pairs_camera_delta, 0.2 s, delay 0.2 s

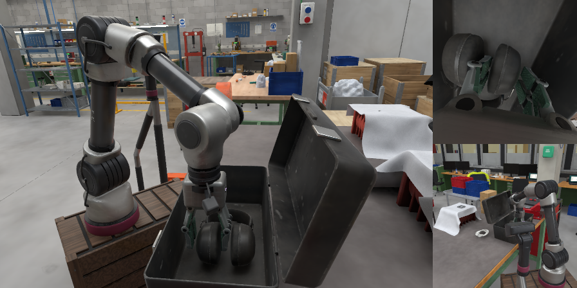R -18 199 598, 4 93 37, -99 -1 13, 60. Camera 1453, -3 -93 -37

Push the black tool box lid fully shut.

position x=-1 y=-35 z=-13 rotation rx=-0.1 ry=+0.0 rz=-0.1
